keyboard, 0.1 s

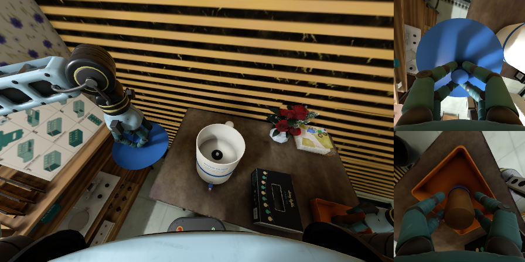R 563 580 23, 0 100 0, -79 0 -61, 50, tips 19 -33 131, 19 33 131, -19 33 131, -19 -33 131. L -182 340 228, 0 100 0, 100 0 3, 7, tips 19 13 130, 19 -11 130, -19 -7 130, -19 7 130. Base. Camera 640, 0 79 61, 100 0 0

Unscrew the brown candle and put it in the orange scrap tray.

R> r3 z11 thumb 0 -3 0 index 0 3 0 middle 0 3 0 ring 0 -3 0 L> x7 middle 0 0 -1
